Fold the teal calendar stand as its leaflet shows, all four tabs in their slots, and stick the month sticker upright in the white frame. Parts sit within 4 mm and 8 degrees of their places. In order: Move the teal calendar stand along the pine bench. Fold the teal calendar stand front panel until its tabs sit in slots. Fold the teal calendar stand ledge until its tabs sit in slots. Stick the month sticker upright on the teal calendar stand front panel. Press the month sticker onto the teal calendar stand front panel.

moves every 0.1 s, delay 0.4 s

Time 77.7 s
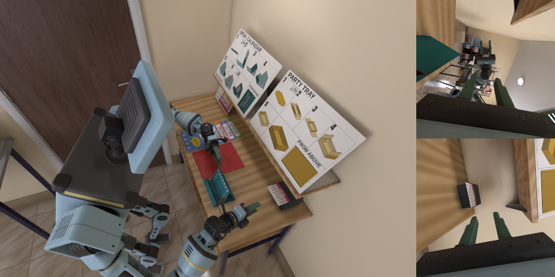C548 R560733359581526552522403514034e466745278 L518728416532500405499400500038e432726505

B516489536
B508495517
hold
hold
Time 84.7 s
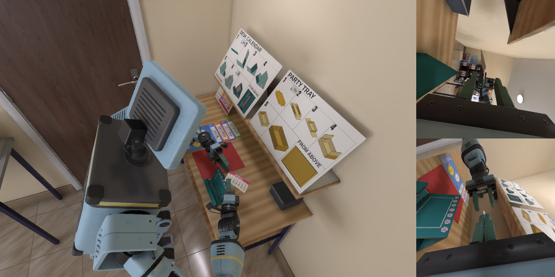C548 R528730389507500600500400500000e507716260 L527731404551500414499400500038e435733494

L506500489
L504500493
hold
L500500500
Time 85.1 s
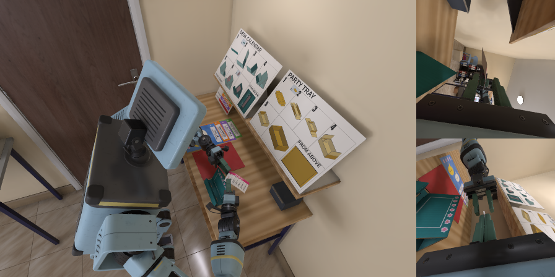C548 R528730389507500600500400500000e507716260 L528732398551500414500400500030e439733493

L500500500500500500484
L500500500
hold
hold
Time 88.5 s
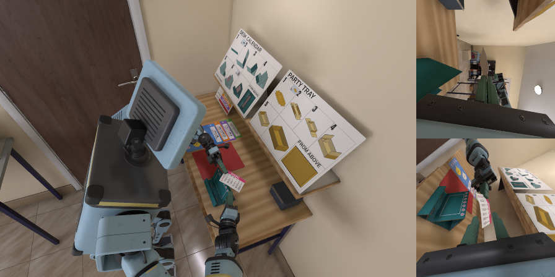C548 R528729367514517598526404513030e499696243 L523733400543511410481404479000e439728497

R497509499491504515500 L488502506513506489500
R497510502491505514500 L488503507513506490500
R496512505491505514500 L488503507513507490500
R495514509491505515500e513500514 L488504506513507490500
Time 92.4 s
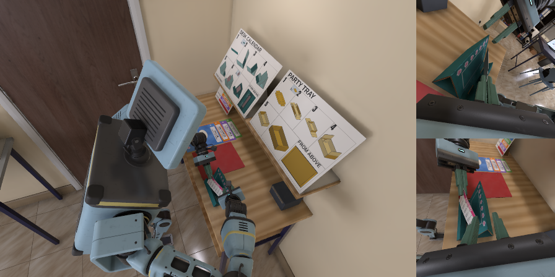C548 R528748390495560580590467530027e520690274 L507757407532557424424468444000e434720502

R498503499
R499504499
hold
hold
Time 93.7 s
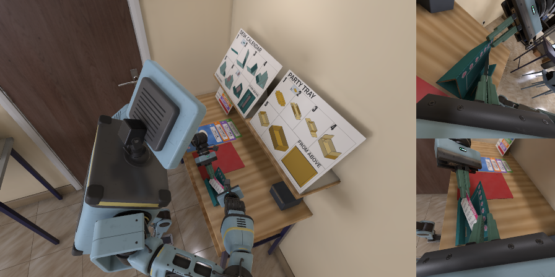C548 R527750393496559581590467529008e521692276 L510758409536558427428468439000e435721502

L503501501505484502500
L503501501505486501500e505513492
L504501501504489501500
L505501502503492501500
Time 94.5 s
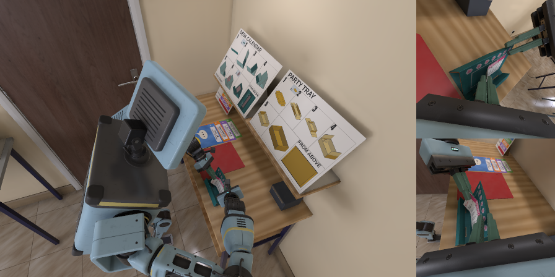C548 R527750393495559581590467529009e521692276 L513759409556569454458476412000e437730496

R499504499499500500500
L500500500
hold
R499504499499500501520
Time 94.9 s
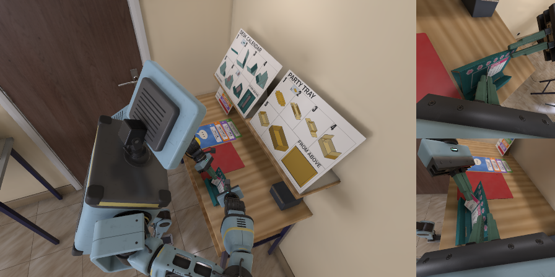C548 R527750393496559581590467529009e521692276 L513759409558570457462477411000e438731496

R498506500
R497507501499500500520e501500503
R498507501e501500503
R500509500500500500497e501502503
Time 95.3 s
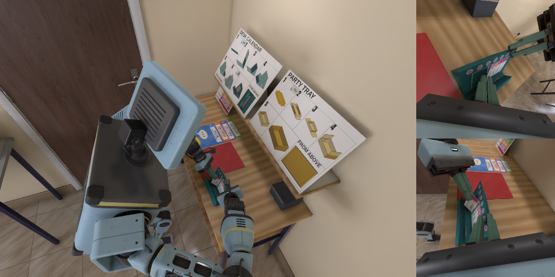C548 R527750393496559581590466529009e521692276 L513759409558570457462477411000e438731496

R502508500
R502503501500500500497
R502500501
R502500500500500500497
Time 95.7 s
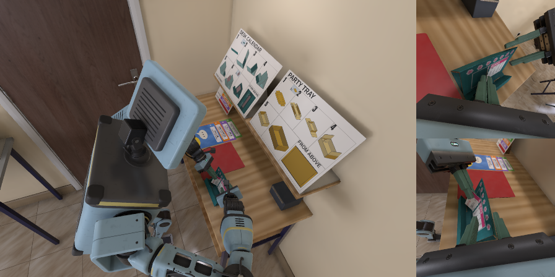C548 R526753393496560580590467529033e522692277 L513759410558569457462477411000e437731496

hold
R501500500500500500497
hold
hold
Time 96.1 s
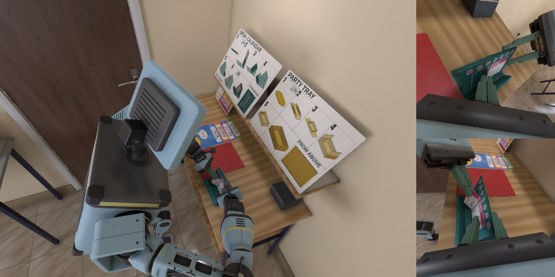C548 R527755393496560580590467529024e522693278 L513759410558569457462477411000e437731496

L499500500500500500514
L499500500500500500513
hold
hold
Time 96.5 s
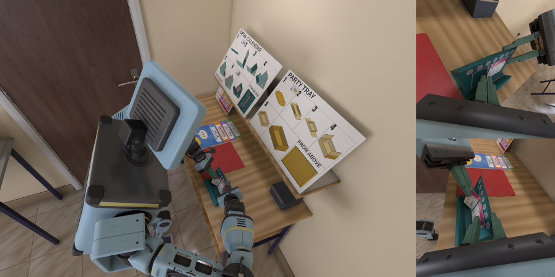C548 R527755393495560580590468530023e522693278 L513759410558569457462477411000e437731496

hold
hold
L499500502499503500500
L496498506497509499500
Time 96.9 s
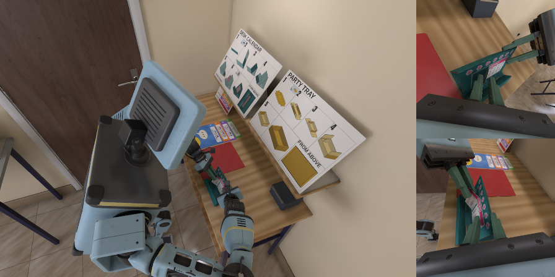C548 R527755394495560580590468530023e522693278 L513759409558569457462477411013e437731496

L493497509496512499500
L492496510495513499500
L493496511496510499500
L495495513498505499500
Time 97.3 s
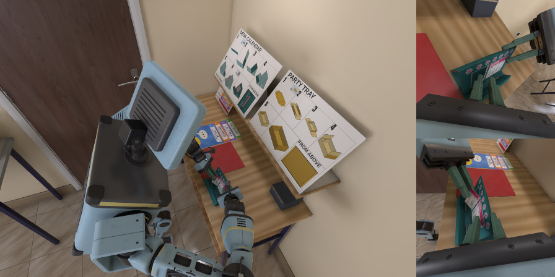C548 R527755393495559580590468529023e522693278 L513759410557569455459476412013e435728498

L495496511501503498500
L495497506504503496500
L495498501506505493500
L496499497508507491500
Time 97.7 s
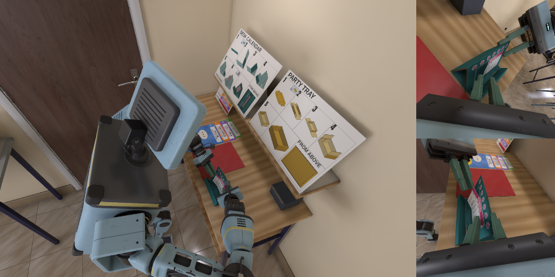C548 R527755393495559580590467529023e522693278 L510758415549565442445472421013e430719504

L496499494510507490500
L496499493510507489500
L497499495508506491500
hold
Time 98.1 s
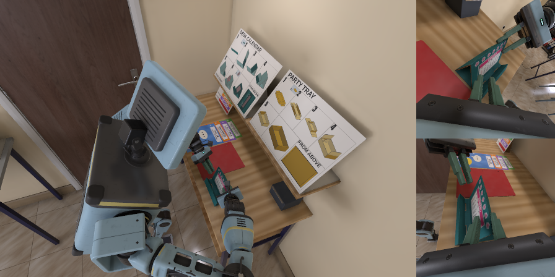C548 R527755393495559580590467529023e522693278 L508756417551565443438482424013e428717505

L500500499
hold
hold
L506504489500500500487e512510493
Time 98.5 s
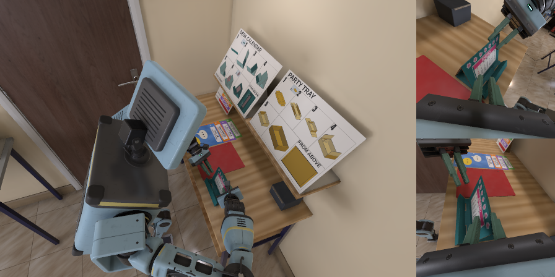C548 R527755393495559580590467529023e522693278 L506756414555565447430500429013e428718504

L513507477e523522485
L517507473e527527480
L517507475e525524479
L517507479500499500500e522519481
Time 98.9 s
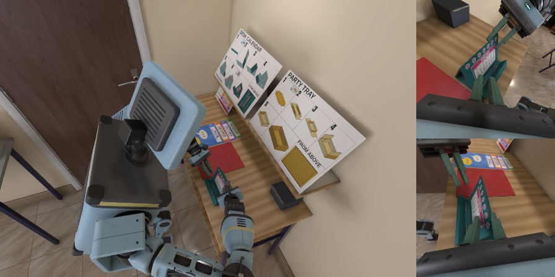C548 R527755393495559580590467530023e522693278 L506756414555565447430500429011e429718504

L516506484
L513505491
L509504498
L503502507
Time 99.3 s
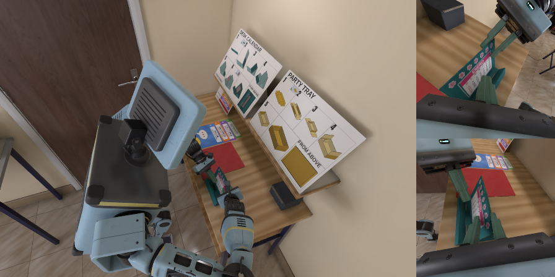C548 R527755393495559580590467529023e522693278 L514760402555565447430500428000e441730495

L497500514
L494499518
L494499518
L494500517
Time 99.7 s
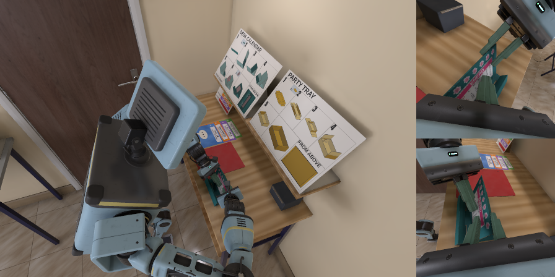C548 R527755393495559580590467529023e522693278 L518761401555565447430500428000e444732493

L494501515
L494505510
L495510504
L496513499
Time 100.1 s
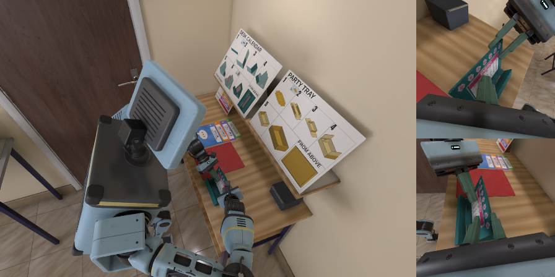C548 R527755393495559580590467529023e522693278 L516761408555565447430500428000e438727498

L497512496
L500508492
L503504487
L506501484e513511490
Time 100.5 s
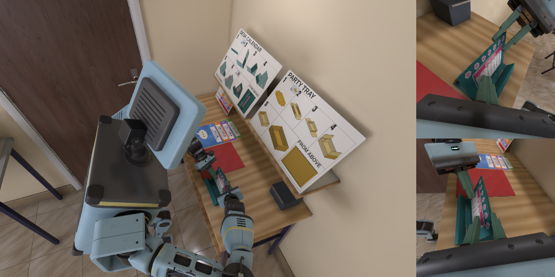C548 R527755393495559580590467529023e522693278 L513765411555565447430500428000e434726499

L507501483e515510489
L507500482
L506500482
L506500482
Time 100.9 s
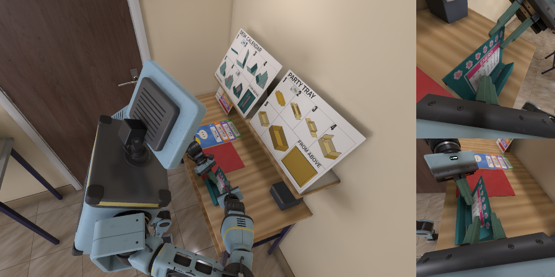C548 R527755393495559580590467529023e522693278 L514767406555565447430500428000e437731496

L507500482
L507500482
L507500483
L504501489
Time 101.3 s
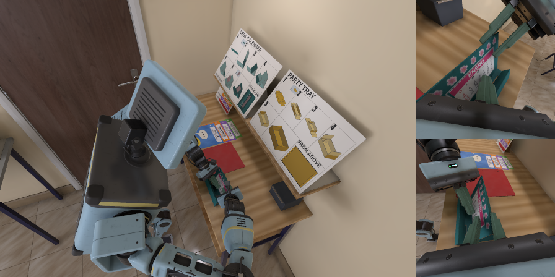C548 R527755393495559580590467529023e522693278 L517767398555565447430500428000e443736490

hold
hold
hold
hold
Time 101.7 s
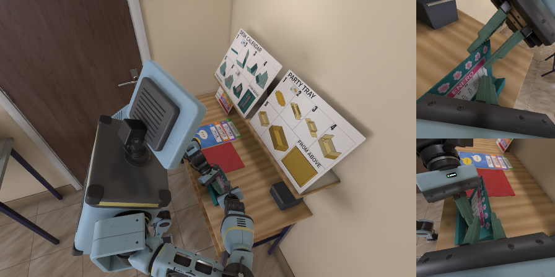C548 R527755393495559580590467529023e522693278 L520767391555565447430500428000e447740484

L495497503
L490493506500501500514
L488489512500503499508
R499501500500500500515 L488487517500505499509
R498501499 L490484522500508498500e490470527
R497499497500500500510 L490483526500510498509
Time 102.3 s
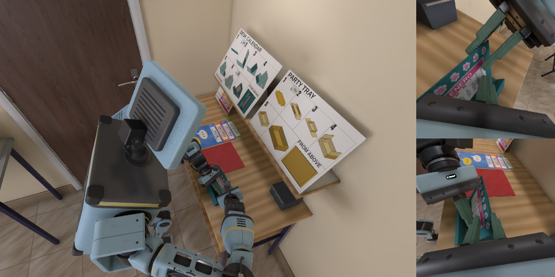C548 R527755393495559580590467529023e522693278 L519767392555565447430500428000e447740485

R499491488 L490482529501511498500
R501484478 L490483529501511498509
R501480473 L490483528500511498500
R501479472500500500503 L490483528500511498509
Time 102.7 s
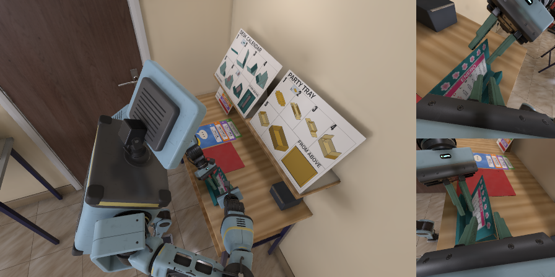C548 R527755393495560580590467529039e522693278 L513760400551564442424502435021e441727497

R501479473 L490482529500511498500
R501481475 L490482529500511497509
R501488484 L490483529500511497500
L491484526501510498500
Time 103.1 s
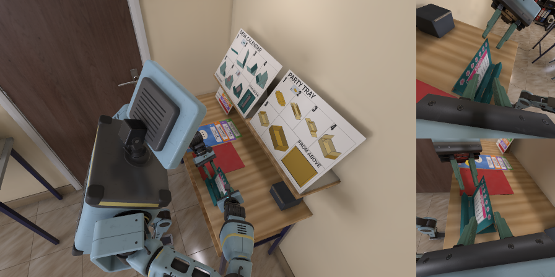C548 R527748384496559580590467529042e517690266 L509753412543563435415505448039e433712506

L494490516500507499500
L498496506
R500500500
hold
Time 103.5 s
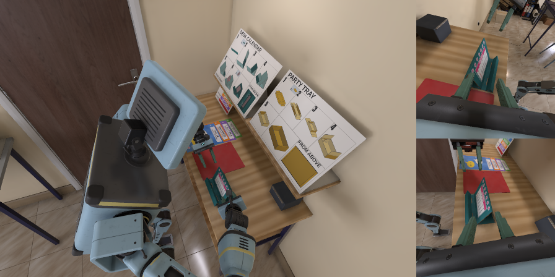C548 R527742375496560580590467529042e513688259 L505745425535562429408508462050e423701510

hold
hold
hold
hold
